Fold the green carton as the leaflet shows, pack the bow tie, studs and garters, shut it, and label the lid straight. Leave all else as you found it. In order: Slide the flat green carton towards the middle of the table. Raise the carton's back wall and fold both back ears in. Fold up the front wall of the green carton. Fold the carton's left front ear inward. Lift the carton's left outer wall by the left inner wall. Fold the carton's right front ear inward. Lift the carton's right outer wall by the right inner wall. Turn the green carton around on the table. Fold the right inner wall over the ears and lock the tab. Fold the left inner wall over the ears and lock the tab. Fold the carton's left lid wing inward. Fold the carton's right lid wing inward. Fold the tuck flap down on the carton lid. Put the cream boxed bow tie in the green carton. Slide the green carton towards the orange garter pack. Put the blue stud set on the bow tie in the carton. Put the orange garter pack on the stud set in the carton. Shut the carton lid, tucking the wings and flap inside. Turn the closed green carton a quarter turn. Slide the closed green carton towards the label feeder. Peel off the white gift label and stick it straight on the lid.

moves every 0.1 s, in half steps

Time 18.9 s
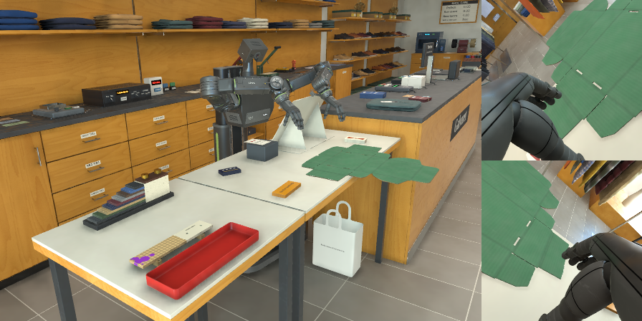C518 R555598681500600500570500428081t513490603i518589604m503590605r489590602l476588586e463553690 L616605747500600500431500572081t513510603i518411604m503410605r489410602l476412586e620551837

R499498502 L499498502
R499496502 L499496502
R499488502e503490500 L499488502e501490498
R499476502e503478500 L499478502e501478498
R499464502e503464500 L499464502e501464498
R499452502e503454500 L498452503e501454498
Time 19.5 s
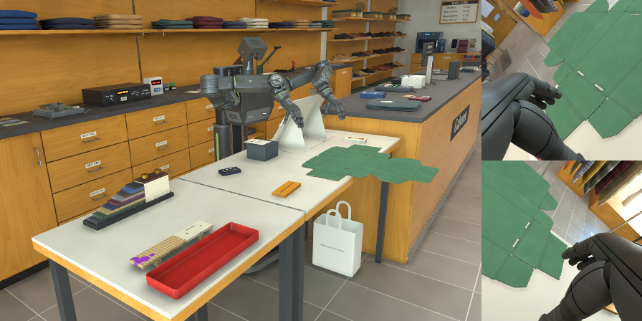C518 R556595681500600500570500428081t513490603i518589604m503590605r489590602l476588586e463551690 L616602747500600500431500572081t513510603i518411604m503410605r489410602l476412586e620549837

R499440502e502444501 L499440502e498446499
R499434502e502444501 L499434502e498444499
R499436502e502444501 L499436502e498444499
R499440502e503446500 L499440502e501446498
R499442502e503444500 L499442502e501444498
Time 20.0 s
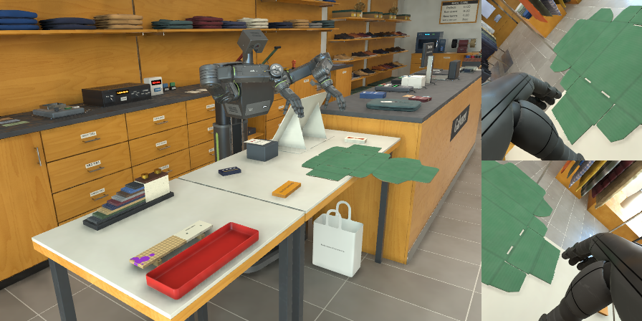C518 R556584681500600500570500428081t513490603i518589604m503590605r489590602l476588586e463540691 L616592747500600500430500572081t513510603i518411604m503410605r489410602l476412586e620538838

R499442502e503444500 L499442502e501444498
R498444503e503444500 L499444502e501444498
R498442503e503444500 L499442502e500444497
R499444502e503444500 L499444502e500444497
R499442502e503444500 L499442502e500444497
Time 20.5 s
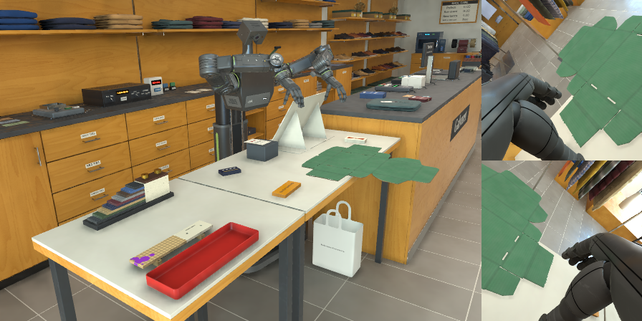C518 R555572681500600500570500428081t513490603i518589604m503590605r489590602l476588586e463529691 L616579747500600500430500572081t513510603i518411604m503410605r489410602l476412586e620527838

R499444502e503446500 L499444502e501446498
R499442502e503446500 L499442502e501446498
R499444502e501446498 L498446503e501446498
R499440502e503444500 L498442503e501444498
R499442502e503442500 L498442503e500444497
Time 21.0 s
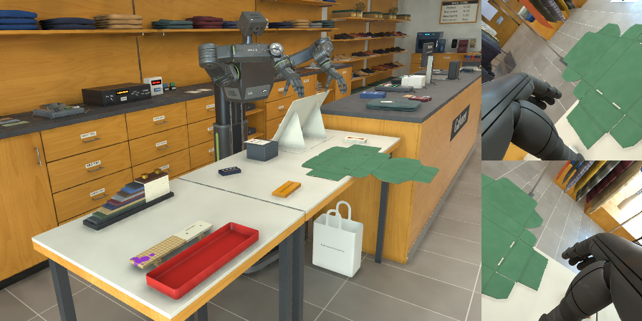C518 R556561681500600500570500428081t513490603i518589604m503590605r489590602l476588586e463518690 L616568747500600500430500572081t513510603i518411604m503410605r489410602l476412586e620516838

R498444503e503444500 L499442502e500444497
R498444503e503444500 L499444502e500446497
R499444502e503446500 L499446502e501446496
R497444500e503446500 L499446502e501446496
R499446502e503446500 L499446502e501446496
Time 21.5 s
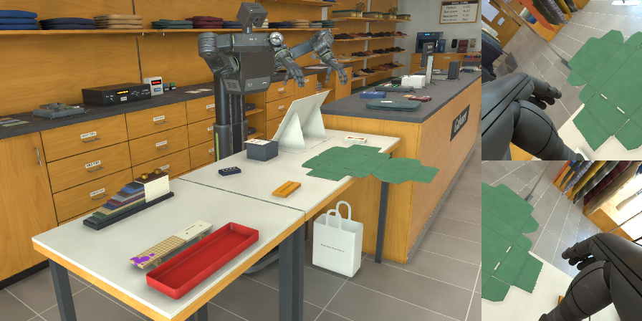C518 R556550681500600500570500428081t513490603i518589604m503590605r489590602l476588586e463507691 L616557747500600500430500572081t513510603i518411604m503410605r489410602l476412586e620505838

R499450502e501448498 L499448502e501448496
R499458502e502450497 L499456502e502450497
R499468502e502462497 L499468502e502462497
hold
hold
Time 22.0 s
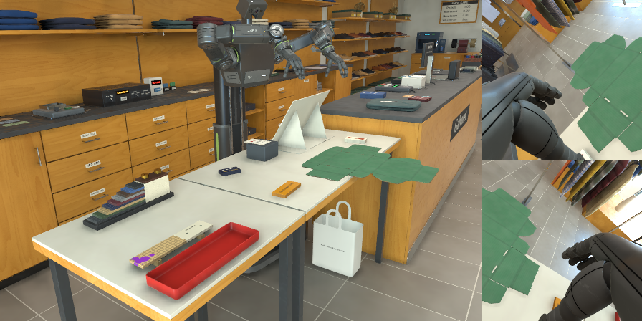C518 R556543680500600500570500428081t513490603i518589604m503590605r489590602l476588586e463498690 L616550747500600500431500572081t513510603i518411604m503410605r489410602l476412586e620496837

hold
hold
B499500500
R498498503 B493500500
B481500500
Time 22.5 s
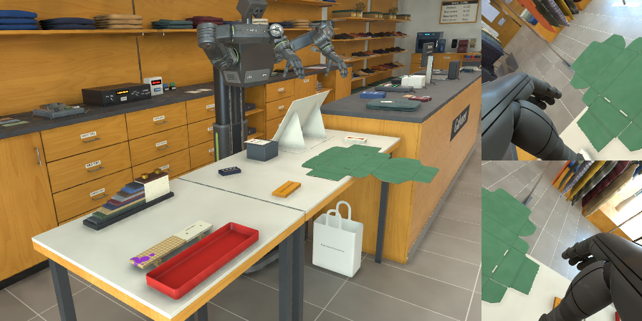C518 R555543681500600501570501428081t513490603i518589604m503590605r489590602l476588586e462498691 L616550748500600500431500572081t513510603i518411604m503410605r489410602l476412586e619496838

L494496505 B468500500
B456500499
B447500499
B439500499
B435500500
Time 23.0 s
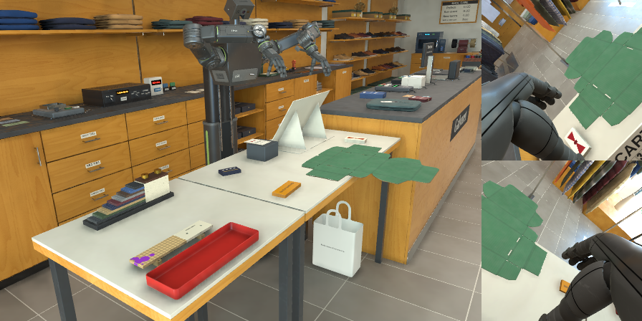C518 R536542701500600500569500428081t513490603i518589604m503590605r489590602l476588586e445498708 L596549767500600500431500572081t513510603i518411604m503410605r489410602l476412586e603496855

B433500499
B434500499
B437500499
B443500500
B451500500
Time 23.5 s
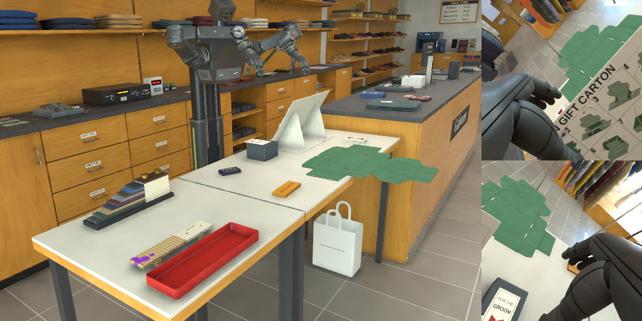C518 R513542724500600500569500428081t513490603i518589604m503590605r489590602l476588586e423498731 L574549790500600500431500572081t513510603i518411604m503410605r489410602l476412586e580496878

B462500500
B474500500
B487500500
hold
hold
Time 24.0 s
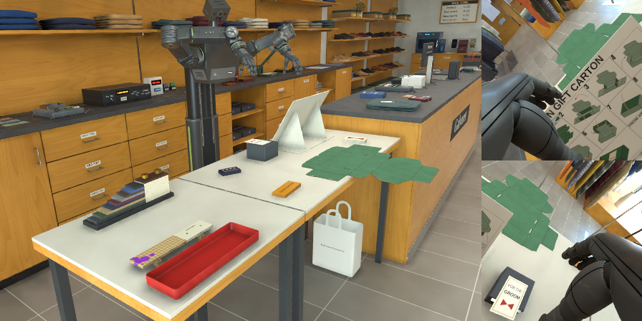C518 R507542730500600500569500428081t513490603i518589604m503590605r489590602l476588586e415498740 L568549796500600500431500572081t513510603i518411604m503410605r489410602l476412586e572496886

R501500498
hold
hold
R495496507 B500500499
L499500502 B503497494
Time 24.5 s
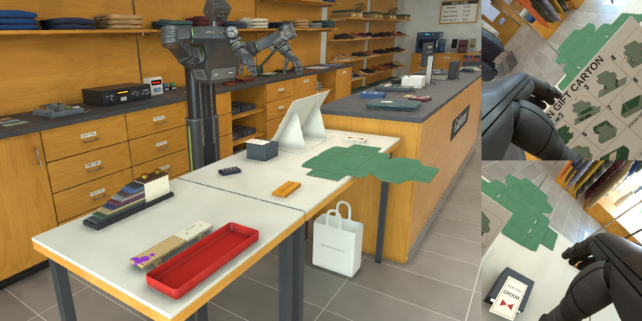C518 R506542730500600500569500428081t513490603i518589604m503590605r489590602l476588586e414498740 L567549796500600500431500572081t513510603i518411604m503410605r489410602l476412586e572496887

B508493484
B513489473
B517485463
B521481454
B525477446
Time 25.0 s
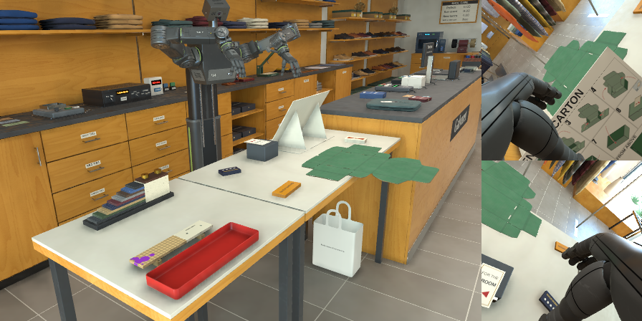C518 R491542713500600500560501420081t513490603i518589604m503590605r489590602l476588586e402498735 L559550771500600500440500580081t513510603i518411604m503410605r489410602l476412586e574496864

B528474438
B531471431
B534468425
B536466421
B537464418
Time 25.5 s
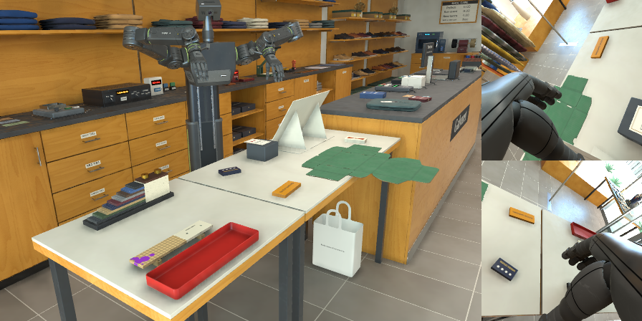C518 R450542684500600500537501407081t513490603i518589604m503590605r489590602l476588586e371498729 L531550722500600500463500593081t513510603i518411604m503410605r489410602l476412586e570496811

B537463416
B537463415
B537464416
B536465418
R499498504 B535467422
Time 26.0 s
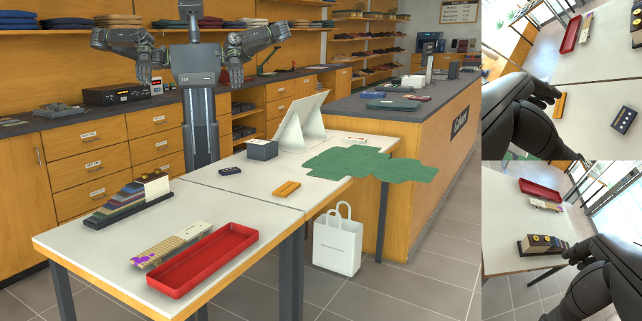C518 R395542666500600500507500400081t513490603i518589604m503590605r489590602l476588586e333498732 L484550678500600500493500600081t513510603i518411604m503410605r489410602l476412586e548496751

B533469427
B531471433
B527474440
B523478448
B520482457
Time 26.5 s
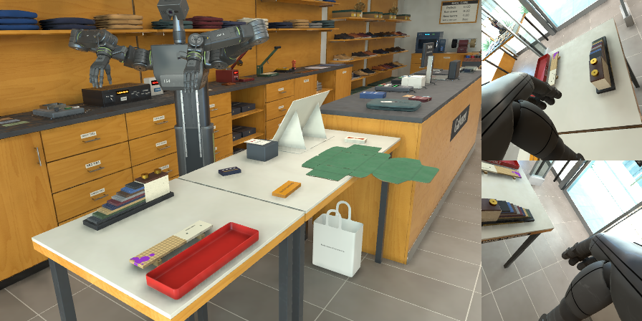C518 R352543663500600500485501401081t513490603i518589604m503590605r489590602l476588586e305498742 L441550656500600500515500599081t513510603i518411604m503410605r489410602l476412586e518496710

B516486466
B511491476
B506495486
hold
hold
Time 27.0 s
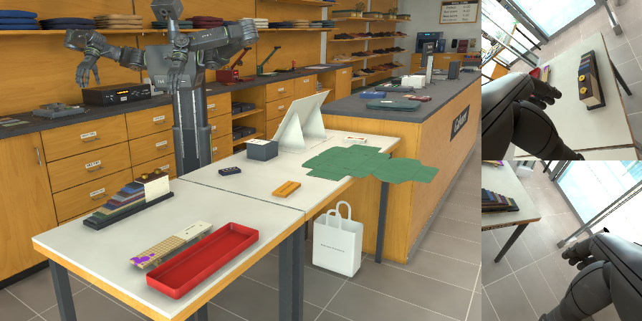C518 R341542664500600500479500402081t513490603i518589604m503590605r489590602l476588586e297498747 L429550651500600500521500598081t513510603i518411604m503410605r489410602l476412586e507496699

hold
hold
hold
hold
hold
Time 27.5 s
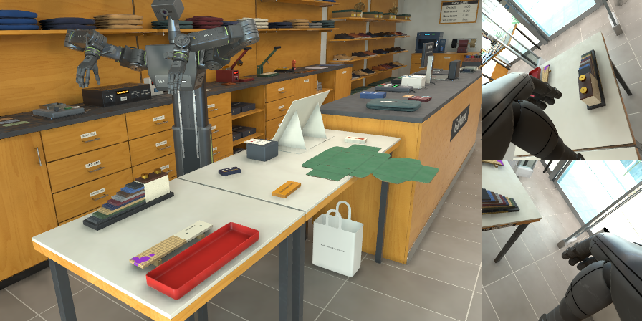C518 R341542664500600501479501402081t513490603i518589604m503590605r489590602l476588586e297498746 L430550651500600500521500598081t513510603i518411604m503410605r489410602l476412586e507496699

hold
hold
B500499502
B502497507
B505493515
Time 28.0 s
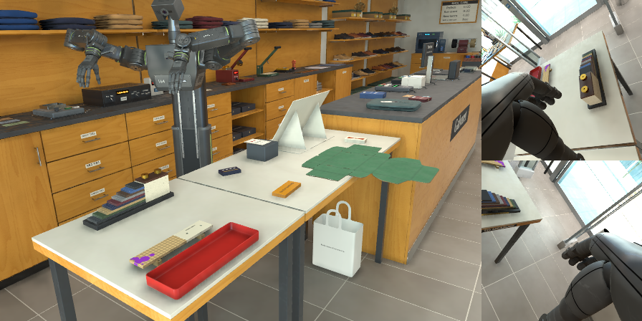C518 R342542663500600500480500402081t513490603i518589604m503590605r489590602l476588586e297498745 L431549651500600500520500598081t513510603i518411604m503410605r489410602l476412586e507496699

B508488525
B511484534
B513480542
B516477550
B518474557
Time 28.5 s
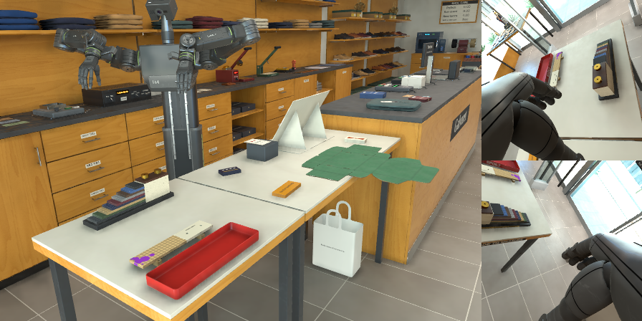C518 R349542649500600500495500400081t513490603i518589604m503590605r489590602l476588586e294498726 L439550650500600500505500600081t513510603i518411604m503410605r489410602l476412586e508496707

B521471564
B523468570
B525466575
B526465579
B527463582
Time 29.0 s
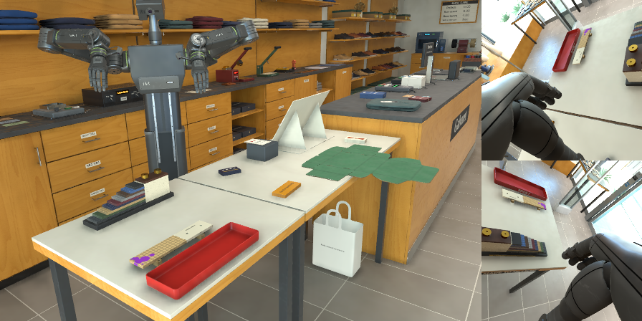C518 R368542626500600501521500402081t513490603i518589604m503590605r489590602l476588586e294498687 L455550650500600500479500598081t513510603i518411604m503410605r489410602l476412586e506496723

B528462584
B529461586
B529462586
B529462585
B528463583
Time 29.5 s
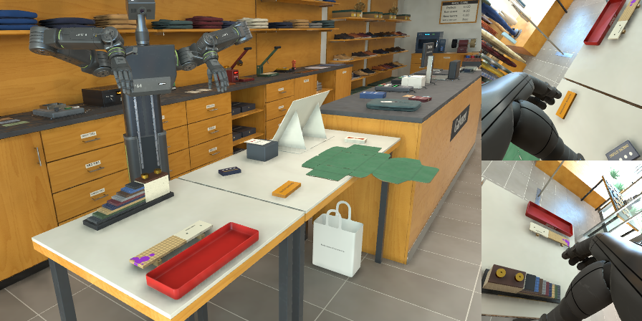C518 R394542607500600501547500412081t513490603i518589604m503590605r489590602l476588586e308498642 L471549655500600500453500588081t513510603i518411604m503410605r489410602l476412586e499496741

B527463581
B525465578
B524467573
B522470568
B520472561
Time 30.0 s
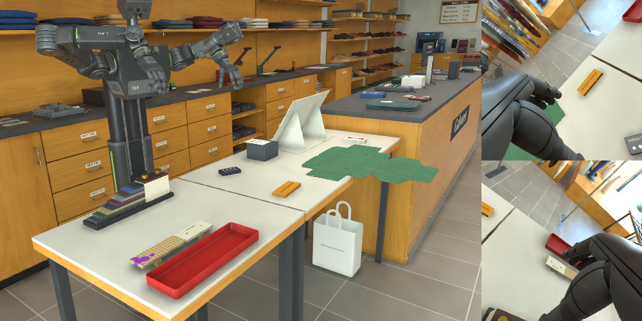C518 R426542597500600500571500430081t513490603i518589604m503590605r489590602l476588586e331498607 L485549665500600500429500570081t513510603i518411604m503410605r489410602l476412586e488496755

B517475554
B515478547
B512482539
B510486531
B507490522
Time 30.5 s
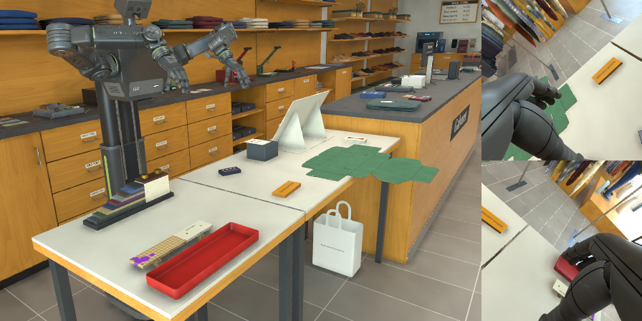C518 R443542595500600500581500441081t513490603i518589604m503590605r489590602l476588586e349498591 L492549671500600500419500559081t513510603i518411604m503410605r489410602l476412586e481496761

B504494513
B501497504
B500496500
B499490500
B499483501
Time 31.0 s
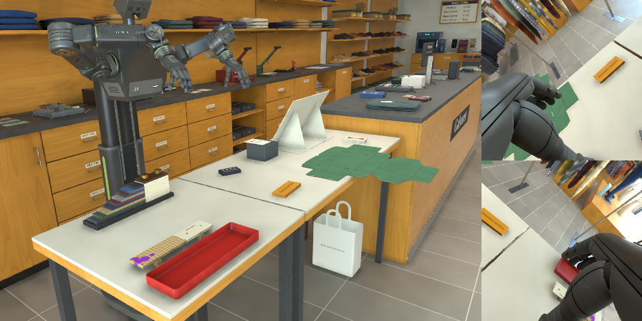C518 R444542595500600500582500442081t513490603i518589604m503590605r489590602l476588586e351498587 L491550671500600500418500558081t513510603i518411604m503410605r489410602l476412586e478496760

B499477500
B500471500
B499465500
B499460501
B499455501
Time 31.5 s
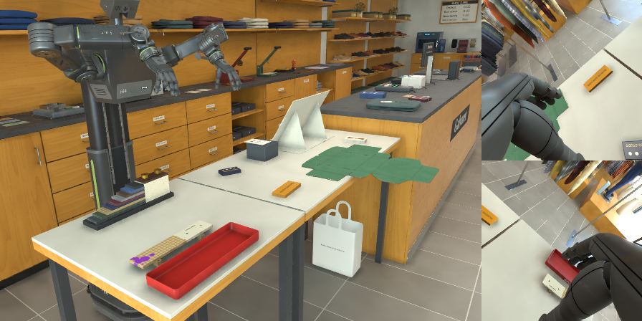C518 R433542580500600500582500442081t513490603i518589604m503590605r489590602l476588586e342498574 L481550657500600500418500558081t513510603i518411604m503410605r489410602l476412586e469496748

B499451501
B498446501
B498442501
B498439501
B498436501
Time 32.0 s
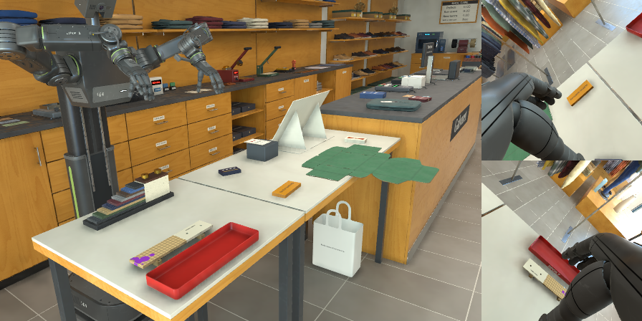C518 R416542557500600500582500443081t513490603i518589604m503590605r489590602l476588586e325498552 L463550634500600500418500558081t513510603i518411604m503410605r489410602l476412586e452496726

B498434501
B498431501
B498430501
B498429501
B498429501
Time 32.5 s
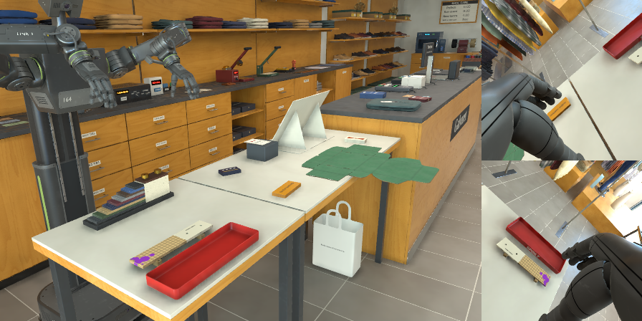C518 R397542531500600500582500443081t513490603i518589604m503590605r489590602l476588586e304498523 L444550608500600500418500557081t513510603i518411604m503410605r489410602l476412586e430496697

B498430501
B498431501
B498432501
B498433501
B498436501
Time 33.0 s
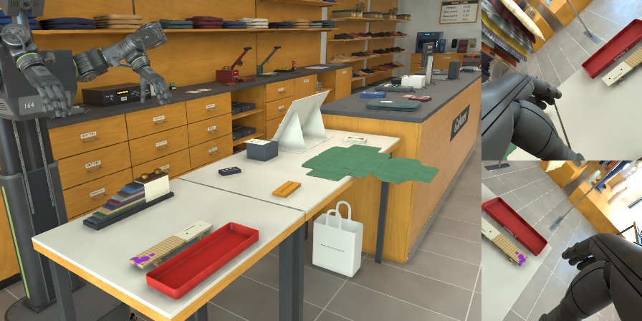C518 R376542502500600500582500443081t513490603i518589604m503590605r489590602l476588586e283498494 L423550579500600500418500557081t513510603i518411604m503410605r489410602l476412586e409496669

B498440501
B498443501
B498447501
B499451500
B499456500
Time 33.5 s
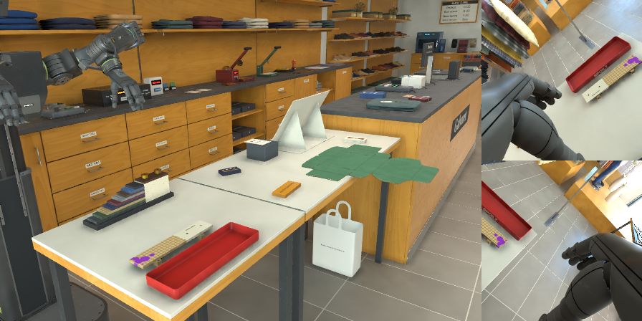C518 R359542479500600500582500443081t513490603i518589604m503590605r489590602l476588586e267498471 L405549556500600500418500557081t513510603i518411604m503410605r489410602l476412586e391496646

B499461501
B499467501
B499473500
B499479500
B499484500
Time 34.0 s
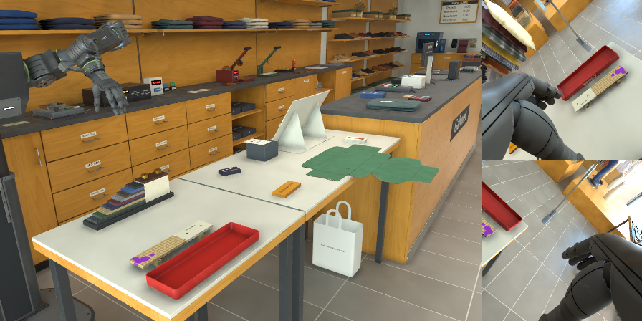C518 R349542466500600501582500443081t513490603i518589604m503590605r489590602l476588586e257498457 L396549543500600500418500557081t513510603i518411604m503410605r489410602l476412586e381496633

B500490500
hold
hold
hold
hold
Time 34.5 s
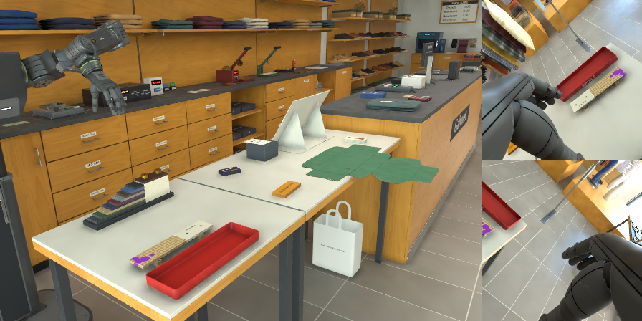C518 R349542464500600500582500443081t513490603i518589604m503590605r489590602l476588586e256498455 L395550541500600500418500557081t513510603i518411604m503410605r489410602l476412586e380496631

hold
hold
hold
hold
hold
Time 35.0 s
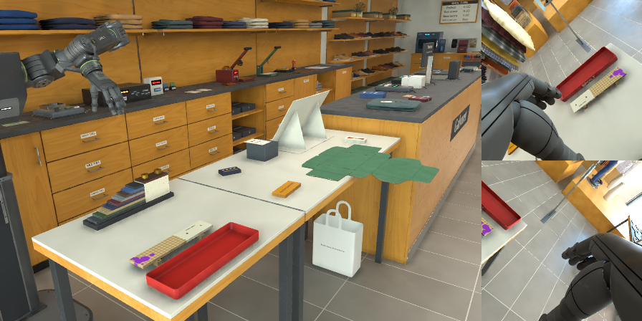C518 R348542464500600500582500443081t513490603i518589604m503590605r489590602l476588586e256498455 L394550541500600500418500557081t513510603i518411604m503410605r489410602l476412586e380496631

hold
B500498502
B500494508
B500489515
B500484523
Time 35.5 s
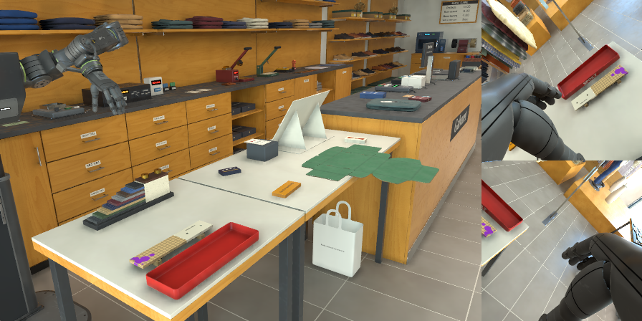C518 R350542465500600500584500446081t513490603i518589604m503590605r489590602l476588586e257498453 L394550543500600500416500554081t513510603i518411604m503410605r489410602l476412586e378496631

B499478530
B499472537
B500467543
B501463550
B501459556
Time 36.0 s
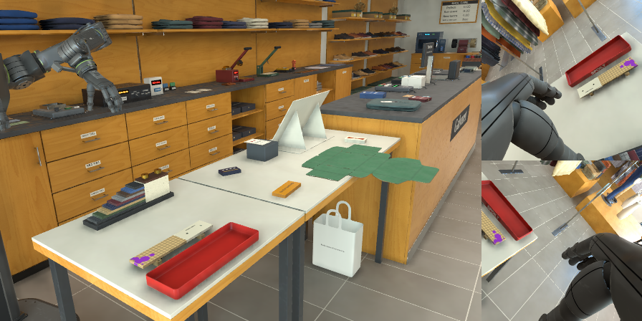C518 R358542465500600500591500459081t513490603i518589604m503590605r489590602l476588586e267498441 L389549549500600500409500541081t513510603i518411604m503410605r489410602l476412586e362496634

B500455562
B501451567
B501447572
B502444575
B502441579
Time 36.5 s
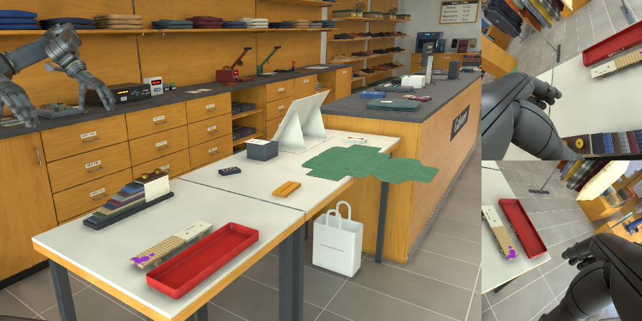C518 R371542468500600500599500483081t513490603i518589604m503590605r489590602l476588586e288498422 L380549557500600500401500517081t513510603i518411604m503410605r489410602l476412586e333496633

B502439582
B502437585
B502436587
B503435588
B503435588
